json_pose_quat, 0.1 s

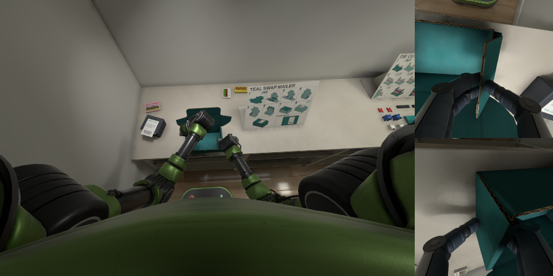R 459 -117 34, 40 32 -86, -16 95 28, 6, tips 0 -13 145, 12 10 146, -12 10 145. L 463 81 138, 14 8 -99, -3 100 8, 0, tips 0 8 143, 12 -6 146, -12 -8 146. Base. Camera 90 -5 978, 39 -2 -92, -6 -100 0
{"right": {"position": [0.459, -0.117, 0.034], "rotation": [0.216, -0.046, 0.963, 0.155], "gripper": 0.006, "thumb": [0.000, -0.013, 0.145], "index": [0.012, 0.010, 0.146], "middle": [-0.012, 0.010, 0.145]}, "left": {"position": [0.463, 0.081, 0.138], "rotation": [0.070, -0.011, 0.997, 0.042], "gripper": 0.000, "thumb": [0.000, 0.008, 0.143], "index": [0.012, -0.006, 0.146], "middle": [-0.012, -0.008, 0.146]}, "base": [0.000, 0.000, 0.000]}

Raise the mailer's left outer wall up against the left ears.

{"right": {"position": [0.459, -0.117, 0.033], "rotation": [0.217, -0.046, 0.963, 0.156], "gripper": 0.000, "thumb": [0.000, -0.009, 0.143], "index": [0.012, 0.008, 0.145], "middle": [-0.012, 0.002, 0.142]}, "left": {"position": [0.463, 0.106, 0.137], "rotation": [0.066, -0.007, 0.998, -0.019], "thumb": [0.000, -0.002, 0.139], "index": [0.012, 0.003, 0.141], "middle": [-0.012, 0.006, 0.140]}}
